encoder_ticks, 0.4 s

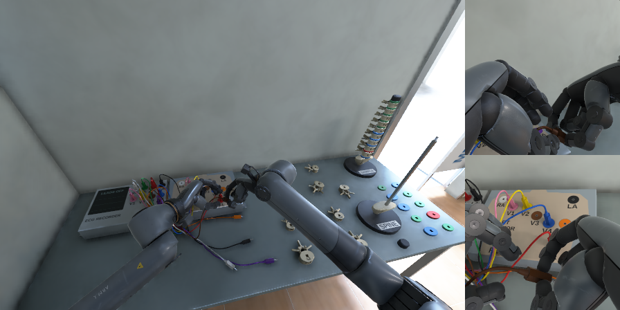R joints 31 28 -37 104 51 -69 62, 554 31 146, -34 61 -72, 94 15 -32, 1, tips 17 34 107, 25 57 108, 6 45 63, -14 43 56. L joints 2 40 -33 124 6 -30 70, 540 64 191, 32 -67 -67, -92 -4 -40, 23, tips 17 -27 123, 25 -66 124, 6 -67 124, -13 -40 66. Torso joints 619. Base. Camera 137 2 667, 80 2 -61, 3 -100 0
2401,2362,1628,3234,2630,1265,2752,1,17,34,107,25,57,108,6,45,63,-14,43,56,2068,2507,1668,3464,2120,1708,2845,23,17,-27,123,25,-66,124,6,-67,124,-13,-40,66,619,0,0,2048

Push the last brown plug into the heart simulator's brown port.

2402,2362,1628,3234,2630,1266,2752,0,20,46,101,24,48,103,6,45,63,-13,43,56,2081,2457,1642,3409,2088,1737,2825,16,17,-30,123,25,-62,124,6,-62,124,-13,-40,66,619,0,0,2048
